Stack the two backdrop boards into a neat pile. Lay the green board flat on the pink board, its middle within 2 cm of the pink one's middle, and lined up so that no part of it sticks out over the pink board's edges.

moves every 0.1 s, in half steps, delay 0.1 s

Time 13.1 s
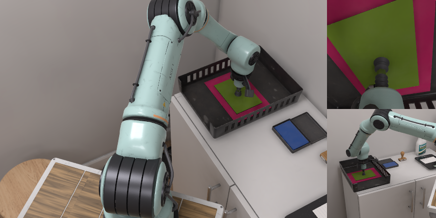C550 R550762485501600501408501461000e494648448

hold
hold
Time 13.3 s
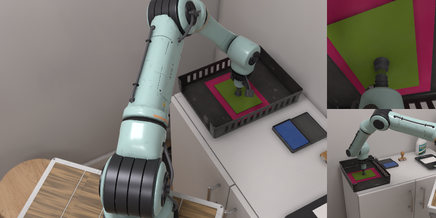C550 R550762485501600500408501461000e494648449

hold
hold
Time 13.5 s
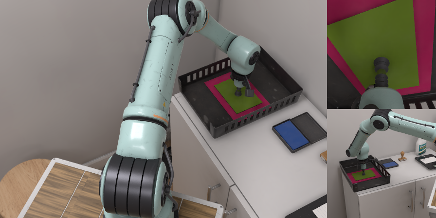C550 R550762486501600500408501461040e494648449

hold
hold
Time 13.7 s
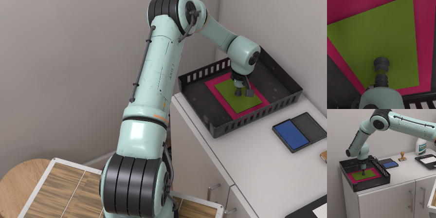C550 R550762486501600500408501461040e494648449

R498490498
R498480498
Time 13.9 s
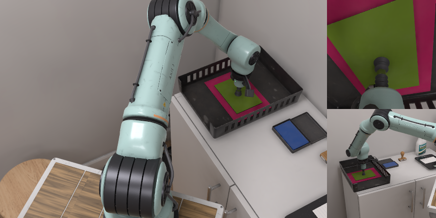C550 R550762486501600500408501461040e494647448

R499462496502500498500
R497444493504500499500
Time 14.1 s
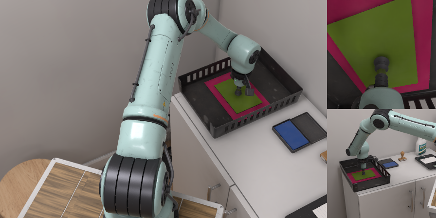C550 R550759485501600501408501461040e493644448

R494428489511500496500
R491420482520500489500
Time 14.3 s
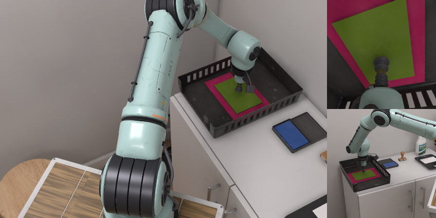C550 R549752485502600503408503461040e492636445

R487418478527500484500
R484424473527500484500
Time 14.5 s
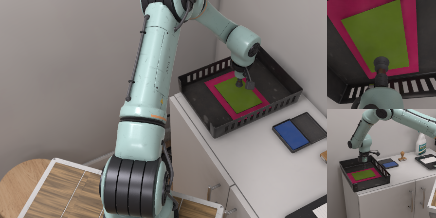C550 R548743483507599513408511462040e490625440

R479428466527500484500
R476428460529500484500
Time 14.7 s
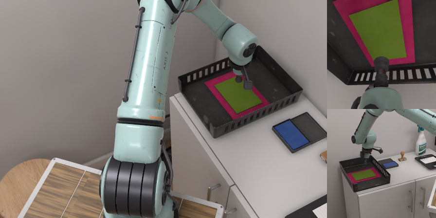C550 R546735480513596523409521463040e489614434

R477436456522500489500
R478450458511500494500
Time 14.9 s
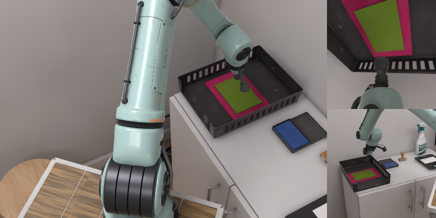C550 R544728475519592533411530466040e491604425

R482468471
R492486489
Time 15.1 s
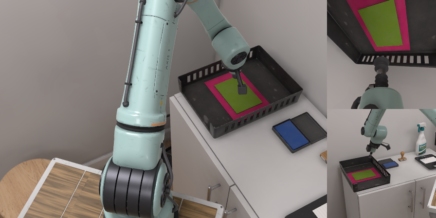C550 R542724471520591536411532467040e491602422

R498496498500500500500
hold
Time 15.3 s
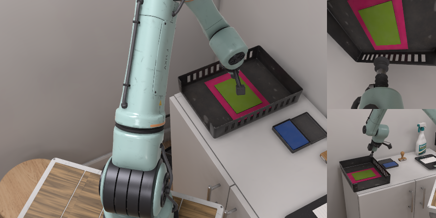C550 R541722470520591536411533467040e490600421

hold
hold
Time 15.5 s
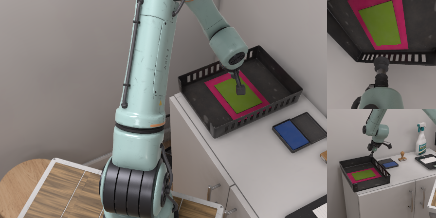C550 R541722470520591536411533467040e490600421

hold
hold
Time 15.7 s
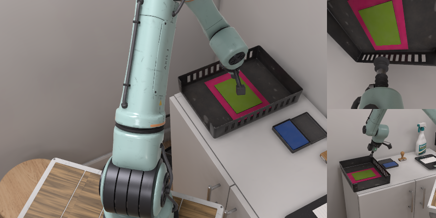C550 R541722470520591536411533467040e490600421

hold
hold
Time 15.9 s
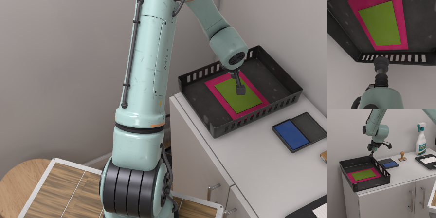C550 R541722470520591536411533467040e490600421

hold
hold
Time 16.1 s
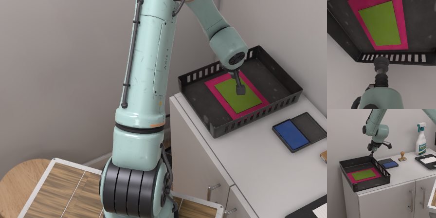C550 R541722470520591536411533467040e490600421

hold
hold
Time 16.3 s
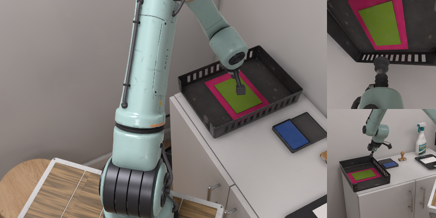C550 R541722470520591536411533467040e490600421

hold
hold
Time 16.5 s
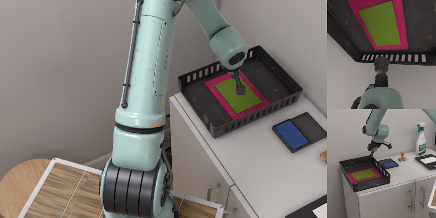C550 R541722470520591536411533467040e490600421

hold
hold
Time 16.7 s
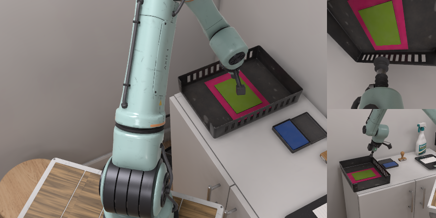C550 R541722470520591536411533467040e490600421

done
